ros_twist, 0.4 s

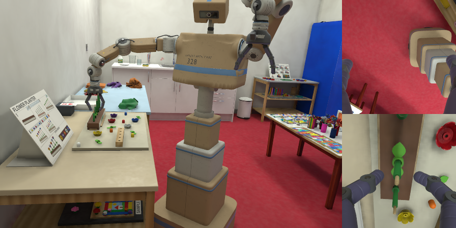R 384 -584 126, 0 0 -100, -67 75 0, 41, tips 0 -29 146, 0 28 147. L 417 379 475, 0 0 -100, 0 -100 0, 126, tips 0 75 146, 0 -74 147. Base. Camera 1491 641 562, -83 -49 -27, -53 85 5

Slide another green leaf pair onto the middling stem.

right_twist: {linear: {x: 0.059, y: 0.179, z: 0.061}, angular: {x: 0.00, y: -0.01, z: 0.52}}
right_gripper: {position: 0.044}
right_thumb: {thumb_x: 0.000, thumb_y: 0.000, thumb_z: 0.000}
right_index: {index_x: 0.000, index_y: 0.000, index_z: 0.000}
left_twist: {linear: {x: 0.000, y: 0.001, z: 0.000}, angular: {x: 0.00, y: 0.00, z: 0.00}}
left_gripper: {position: 0.126}
left_thumb: {thumb_x: 0.000, thumb_y: 0.000, thumb_z: 0.000}
left_index: {index_x: 0.000, index_y: 0.000, index_z: 0.000}
cmd_vel: {linear: {x: 0.000, y: 0.000}, angular: {z: 0.000}}
